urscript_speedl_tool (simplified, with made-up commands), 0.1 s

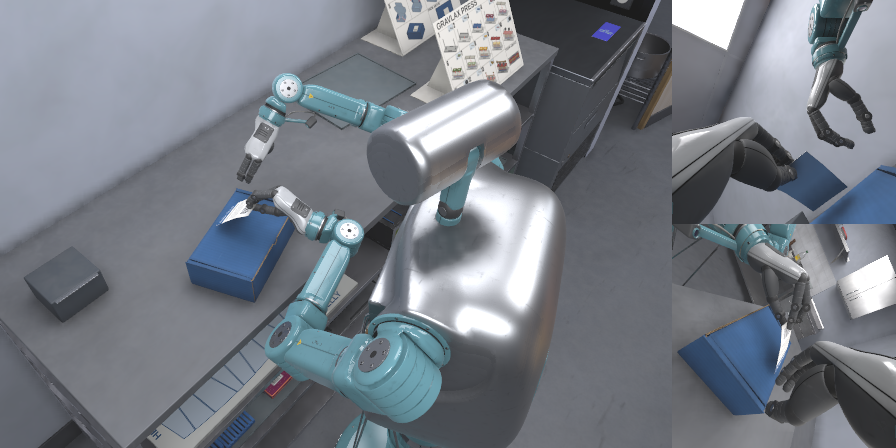R -190 900 1005, -35 93 4, -33 -9 -94, 25, tips 15 27 125, 21 66 125, 5 67 125. L -164 882 878, -86 42 30, 40 91 -14, 0, tips 15 -41 124, 21 -51 126, 4 -53 125. Base. Camera 1040, 1 73 68, 100 -2 0

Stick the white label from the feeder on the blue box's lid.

right: speedl(in_tool([0.002, 0.147, 0.032, 0.00, 0.00, 0.00]), a=5)
right: rq_move(190)
right: set_thumb([0.000, 0.000, 0.000])
right: set_index([0.000, 0.000, 0.000])
right: set_middle([0.000, 0.000, 0.000])
left: speedl(in_tool([0.001, 0.098, 0.010, -0.22, -0.01, 0.00]), a=5)
left: rq_move(255)
left: set_thumb([0.005, -0.035, -0.025])
left: set_index([-0.004, 0.020, -0.015])
left: set_middle([-0.001, 0.014, -0.011])
set_base([0.000, 0.000, 0.00])
